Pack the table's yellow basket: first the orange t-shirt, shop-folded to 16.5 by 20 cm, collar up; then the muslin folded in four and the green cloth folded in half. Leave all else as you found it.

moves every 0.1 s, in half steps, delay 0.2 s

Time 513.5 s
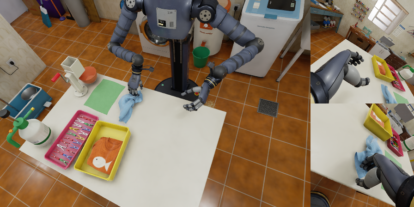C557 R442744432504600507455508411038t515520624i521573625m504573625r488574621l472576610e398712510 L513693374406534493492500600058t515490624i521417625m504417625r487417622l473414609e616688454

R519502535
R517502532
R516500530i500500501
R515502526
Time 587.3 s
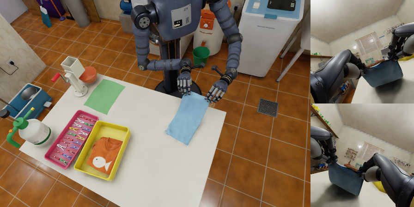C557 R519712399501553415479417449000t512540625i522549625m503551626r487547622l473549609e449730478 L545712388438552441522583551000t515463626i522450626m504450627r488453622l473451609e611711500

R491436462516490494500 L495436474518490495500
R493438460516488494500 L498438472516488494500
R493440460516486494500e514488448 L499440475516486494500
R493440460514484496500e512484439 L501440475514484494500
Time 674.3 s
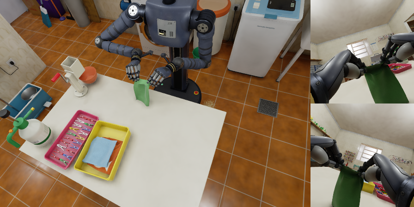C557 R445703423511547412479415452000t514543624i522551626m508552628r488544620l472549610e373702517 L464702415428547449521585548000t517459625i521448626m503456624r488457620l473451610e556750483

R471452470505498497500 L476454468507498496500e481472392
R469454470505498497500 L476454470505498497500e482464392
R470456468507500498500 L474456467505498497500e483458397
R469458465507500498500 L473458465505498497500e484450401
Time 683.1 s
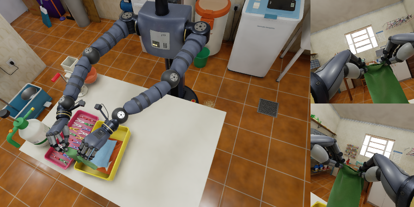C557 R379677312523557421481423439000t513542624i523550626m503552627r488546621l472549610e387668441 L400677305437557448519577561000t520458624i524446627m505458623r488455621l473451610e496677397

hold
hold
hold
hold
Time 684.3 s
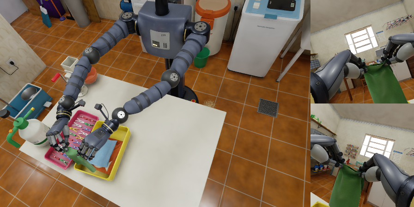C557 R379677312523557421481423439000t513542624i523550626m503552627r488546621l472549610e387668441 L400677305437557448519577561000t520458624i524446627m505458623r488455621l473451610e496677397

hold
hold
hold
hold
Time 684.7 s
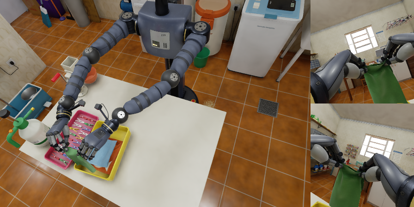C557 R379677312523557421481423439000t513542624i523550626m503552627r488546621l472549610e387668441 L400677305437557448519577561000t520458624i524446627m505458623r488455621l473451610e496677397

hold
hold
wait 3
R502504501 L500504500
R502508501 L502510501
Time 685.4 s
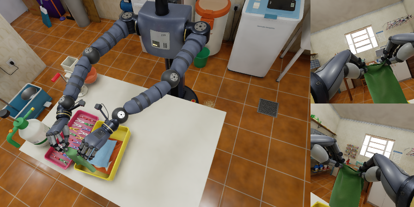C557 R379677312523557421481423439000t513542624i523550626m503552627r488546621l472549610e387668441 L400677305437557448519577561000t520458624i524446627m505458623r488455621l473451610e496677397

R502514501 L502516501
R502518501 L502520501e505508497
R502524501 L501524502e507510498
R501528502 L503526503e509514497
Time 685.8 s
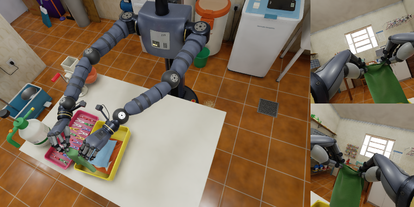C557 R380680312523557421481423439000t513542624i523550626m503552627r488546621l472549610e387670441 L400680305437557448519577561000t520458624i524446627m505458623r488455621l473451610e496678397

R503530503 L503530503e507514496
R503528505 L503530505502500501500e509516497
R505528506502500501500 L503528505e511514497
R504526507 L504526507e514512494
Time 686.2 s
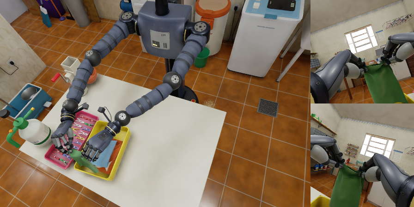C557 R380686312523557421481423439000t513542624i523550626m503552627r488546621l472549610e387674442 L401686306437558448519576562000t520458624i524446627m505458623r488455621l473451610e498682396

R507524512502500499500 L504524514e524512490
R505520518 L507522519502500499500e527514485
R508518521 L508520521e531518488
R508516523 L508516523e530518490
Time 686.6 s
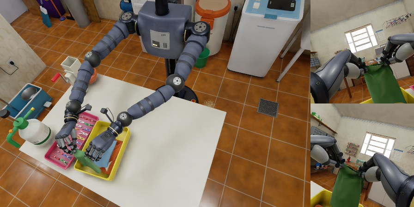C557 R381691315523558422481424438000t513542624i523550626m503552627r488546621l472549610e383678445 L402691308437558449519576562000t520458624i524446627m505458623r488455621l473451610e503685394

R507514525502500501500 L508516523502500501500
R509514526502500499500 L510514524
R507516525 L510514524502500499500
R508516523502498499500 L508516523
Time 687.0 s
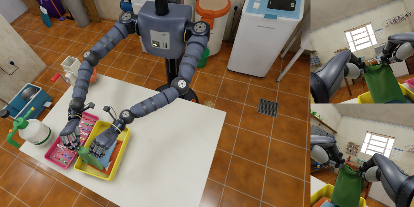C557 R383695320523559423480425437000t513542624i523550626m503552627r488546621l472549610e378682451 L404695313437559449519575563000t520458624i524446627m505458623r488455621l473451610e509689392

R508516523504498499500 L508516523504500499500
R506516523 L506518521
R507516519502500499500 L507516519504500499500
R506516514504500499500 L506514516
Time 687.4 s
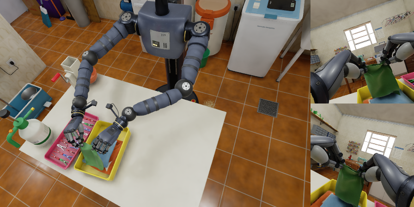C557 R385698325524560424480426435000t513542624i523550626m503552627r488546621l472549610e374685456 L405699318437560451520573565000t520458624i524446627m505458623r488455621l473451610e513692392

R505512512 L505512512502502499500
R503508509 L504510507
hold
hold
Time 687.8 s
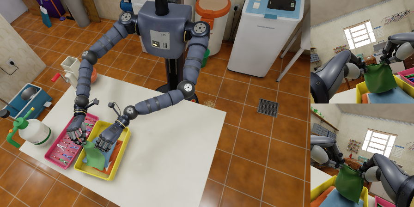C557 R386701327524562425480428434000t513542624i523550626m503552627r488546621l472549610e373687458 L406701321437562452521572566000t520458624i524446627m505458623r488455621l473451610e516694391

R500500500
hold
hold
hold
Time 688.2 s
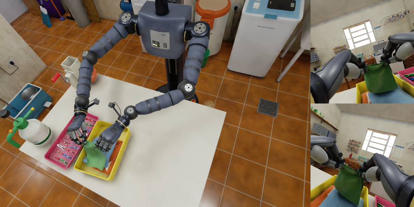C557 R386701328524562425480428434000t513542624i523550626m503552627r488546621l472549610e373687459 L406702321437562452521572566000t520458624i524446627m505458623r488455621l473451610e516694391

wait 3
R501504502501500498500 L501502502502498501500
R502508507502500499500 L502506507
R502514513 L505512512502500499500
R506516516502500499500 L506518514503500497500
R505522518504500499500 L505522518505500497500e513504498
R504524520505500497500 L506524521
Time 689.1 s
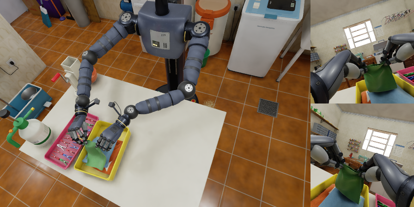C557 R386704329525563426479429433000t513542624i523550626m503552627r488546621l472549610e372689460 L407703323438563453521571567000t520458624i524446627m505458623r488455621l473451610e517696391

R508524521505500497500 L506524521504500499500
R506524521507500498500 L508524521507498498500
R506524523507500498500 L508522523507500498500
R506524523507500498500 L506524523507500498500
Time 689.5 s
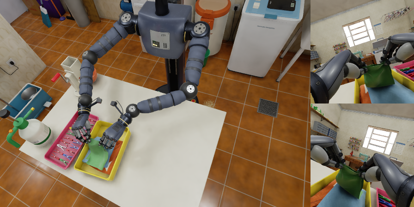C557 R388709334526565428478432430000t513542624i523550626m503552627r488546621l472549610e370691464 L408709327439565455521568570000t520458624i524446627m505458623r488455621l473451610e520698392

R506526521507500498500 L506526521507500498500
R506524521507500498500 L507524519507500498500
R508526521507500498500 L508526521507500498500
R506524521509500498500 L508526521509500497500
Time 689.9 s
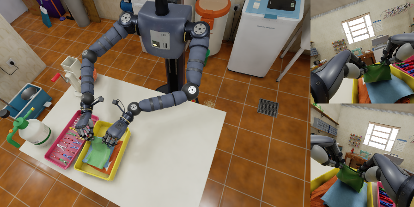C557 R389714338527568432477436427000t513542624i523550626m503552627r488546621l472549610e368692468 L410714332440568458522564573000t520458624i524446627m505458623r488455621l473451610e522701392

R506524521509498498500 L506524521509500497500e509502498
R506522523509498497500 L506522521509500497500e509500498
R506524523509500497500 L506522521509500497500e510504501
R506522521511500497500 L506524521509500497500e506506502
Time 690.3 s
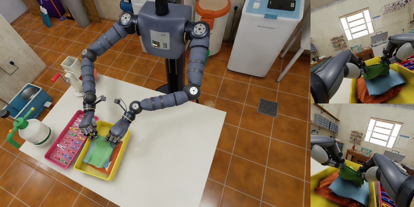C557 R391720343528572436476441423000t513542624i523551626m503552627r488546621l472549610e366691470 L411720337442572463523559577000t520458624i524446627m505458623r488455621l473451610e524702392

R508524521513500498500 L508524521511500497500e508504500
R506520521512500495500t504519492i497487494 L508524521514500496500
R507520519514500496500t504518494i497488495 L506520521514500496500
R506518516514500496500 L503516518514500496500
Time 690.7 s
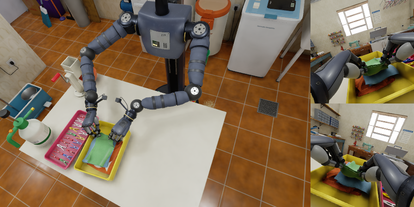C557 R392725348530576442475448418000t513542624i523551626m503552627r488546621l472549610e365689472 L413725341443576468525552582000t520458624i524446627m505458623r488455621l473451610e526703393

R504512514512500495500i497487495 L503512511512502495500
R503510509509500497500t504517493 L504508507509502497500
R501504504506500500500
hold
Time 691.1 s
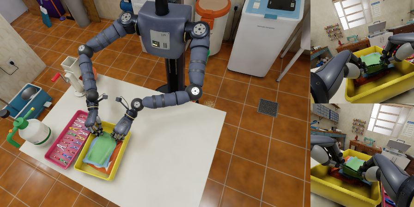C557 R393729351532580449473456414000t513543624i523552626m503552628r488546621l472549610e364684472 L414729345446581476527544586000t520458624i524446627m505458623r488455621l473451610e526703392

L500500500
hold
R500498500
R499494498498500501500 L499496498498500501500
R498490493493500502500 L498490493495500503500
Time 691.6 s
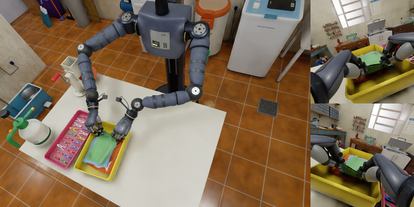C557 R393729352532581451473458413000t513543624i523551626m503552627r488546621l472549610e363683472 L414729345446581477527542586000t520458624i524446627m505458623r488455621l473451610e526703392

R497484489489500503500 L497484489491500503500
R496480486486498504500 L496478486488500505500
R493474481486498504500 L494474484486500504500
R492470477484500504500 L494472479486500506500
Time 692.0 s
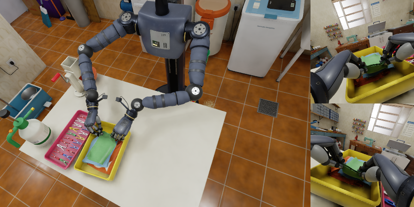C557 R393727350531578446474453416000t513543624i523551626m503552627r488546621l472549610e364686472 L413726343444579473526547584000t520458624i524446627m505458623r488455621l473451610e526703392

R492470477484500504500 L494470477486500506500
R492470477486500504500 L494472479486500504500e493490496
R493468475488500505500 L494470477488498505500
R494470473489500503500 L494470477489500503500
